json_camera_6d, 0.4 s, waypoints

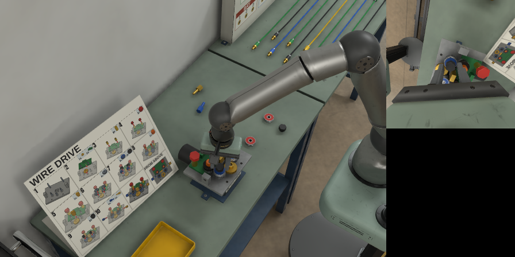R 80 109 1331, 1 63 78, -98 -14 13, 33. Base. Camera 1249, -1 -63 -78
{"arm": {"position": [0.080, 0.109, 1.331], "rotation": [-0.188, 0.763, -0.618, -0.982, -0.140, 0.126], "gripper": 0.033}, "base": [0.000, 0.000, 0.000]}

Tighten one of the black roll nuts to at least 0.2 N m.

{"arm": {"position": [0.080, 0.109, 1.332], "rotation": [0.693, 0.554, -0.461, -0.721, 0.543, -0.430], "gripper": 0.033}, "base": [0.000, 0.000, 0.000]}
